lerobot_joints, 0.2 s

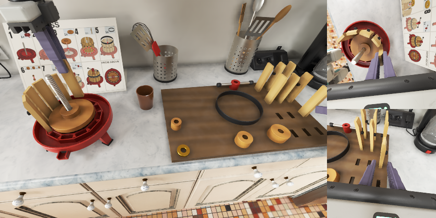R joints -3 45 37 103 65 -74 -21, 502 -538 90, 78 10 -62, 12 -99 -1, 34. L joints 124 38 -117 70 -64 94 123, 544 299 218, 1 0 -100, 99 11 1, 11. Torso joints 385. Base. Head 1 46. Camera 150 1 456, 69 1 -72, 1 -100 0
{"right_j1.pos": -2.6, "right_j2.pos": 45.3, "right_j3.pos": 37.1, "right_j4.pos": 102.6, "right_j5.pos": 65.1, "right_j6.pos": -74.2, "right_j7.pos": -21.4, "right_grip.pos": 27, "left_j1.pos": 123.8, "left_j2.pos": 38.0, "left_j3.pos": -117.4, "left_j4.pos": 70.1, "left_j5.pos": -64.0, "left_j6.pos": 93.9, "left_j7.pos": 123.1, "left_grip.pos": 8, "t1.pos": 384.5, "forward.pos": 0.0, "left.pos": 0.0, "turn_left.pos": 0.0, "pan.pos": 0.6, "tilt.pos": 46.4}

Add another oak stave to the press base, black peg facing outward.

{"right_j1.pos": 0.8, "right_j2.pos": 45.4, "right_j3.pos": 31.8, "right_j4.pos": 99.1, "right_j5.pos": 63.4, "right_j6.pos": -71.2, "right_j7.pos": -21.7, "right_grip.pos": 27, "left_j1.pos": 122.5, "left_j2.pos": 39.5, "left_j3.pos": -117.9, "left_j4.pos": 72.5, "left_j5.pos": -65.1, "left_j6.pos": 91.6, "left_j7.pos": 123.7, "left_grip.pos": 0, "t1.pos": 384.5, "forward.pos": 0.0, "left.pos": 0.0, "turn_left.pos": 0.0, "pan.pos": 0.5, "tilt.pos": 46.3}
